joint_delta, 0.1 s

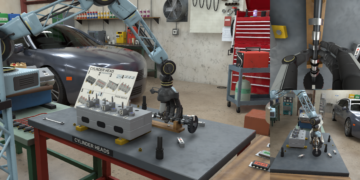R joints 50 58 1 84 6 32 -39, 593 -586 58, 12 -3 -99, 96 -27 13, 11, tips 0 -17 175, 30 23 178, 0 17 178, -30 31 177. Torso joints 609. Camera -809 -1011 524, 89 39 -21, 40 -92 0

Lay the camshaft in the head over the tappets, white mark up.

R500490500504500505500489t500535479i500479492m500478491r500479493
